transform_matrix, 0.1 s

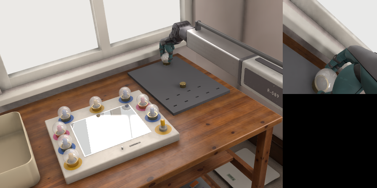R 896 -402 834, 12 -6 -99, 90 -42 13, 47, tips 15 13 122, 24 73 123, 7 76 123, -9 31 78, -18 32 69. Base. Camera 13 777 1566, 57 -62 -54, -77 -63 -10
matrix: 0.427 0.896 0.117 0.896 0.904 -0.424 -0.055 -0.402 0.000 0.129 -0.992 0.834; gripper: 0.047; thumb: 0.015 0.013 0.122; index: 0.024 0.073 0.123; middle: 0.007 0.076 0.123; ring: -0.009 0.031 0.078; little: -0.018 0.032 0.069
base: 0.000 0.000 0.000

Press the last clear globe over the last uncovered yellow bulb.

matrix: 0.427 0.896 0.117 0.896 0.904 -0.424 -0.055 -0.402 0.000 0.129 -0.992 0.839; gripper: 0.029; thumb: 0.017 0.035 0.117; index: 0.022 0.060 0.120; middle: 0.006 0.068 0.120; ring: -0.008 0.030 0.074; little: -0.016 0.031 0.066
